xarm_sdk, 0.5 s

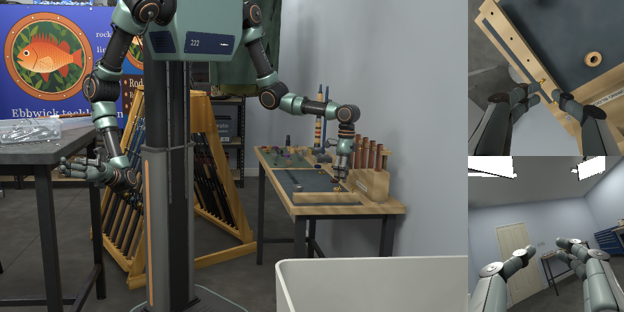R 79 -489 226, 29 -84 45, -86 -44 -27, 31, tips 0 -25 145, 12 23 147, -12 23 147. L 462 356 91, 2 -6 -100, -12 99 -7, 16, tips 0 17 145, 12 -16 146, -12 -16 147. Base. Camera 1120 -992 496, -65 73 -22, 74 67 1
right.set_servo_cartesian([79.5, -488.7, 225.6, -31.2, -58.0, 144.4])
right.set_gripper_position(207)
right.move_thumb(0.0, -24.6, 145.0)
right.move_index(11.5, 23.3, 146.7)
right.move_middle(-11.5, 23.2, 146.9)
left.set_servo_cartesian([461.8, 355.9, 91.3, -176.2, 0.9, -173.1])
left.set_gripper_position(109)
left.move_thumb(0.0, 17.1, 145.1)
left.move_index(11.5, -16.3, 146.3)
left.move_middle(-11.5, -16.1, 146.6)
base.move(0.0, 0.0, 0.0)

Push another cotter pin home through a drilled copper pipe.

right.set_servo_cartesian([79.6, -488.6, 225.6, -31.3, -58.0, 144.5])
right.set_gripper_position(210)
right.move_index(11.5, 23.6, 146.6)
right.move_middle(-11.5, 23.1, 147.0)
left.set_servo_cartesian([463.5, 345.1, 89.3, -171.3, -1.2, -171.2])
left.move_thumb(0.0, 17.2, 145.1)
left.move_index(11.5, -15.9, 146.3)
left.move_middle(-11.5, -16.2, 146.6)
